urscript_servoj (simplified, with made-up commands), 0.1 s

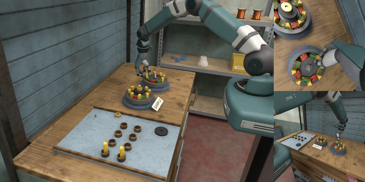R joints 30 54 72 54 -50, 548 -301 78, -57 -21 -80, 75 28 -60, 0, tips 17 42 123, 18 64 108, 7 44 74. Torso joints 656. Base. Camera 270 846 571, 25 -85 -46, -95 -30 3
servoj([0.5240, 0.9400, 1.2539, 0.9493, -0.8808])
rq_move(255)
set_thumb([0.017, 0.042, 0.123])
set_index([0.018, 0.064, 0.108])
set_middle([0.007, 0.044, 0.074])
set_torso([0.656])
set_base([0.000, 0.000, 0.0000])

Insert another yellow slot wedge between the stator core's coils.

servoj([0.5278, 0.9511, 1.2627, 0.9308, -0.8847])
rq_move(254)
set_thumb([0.018, 0.052, 0.119])
set_index([0.018, 0.060, 0.108])
set_middle([0.006, 0.044, 0.074])
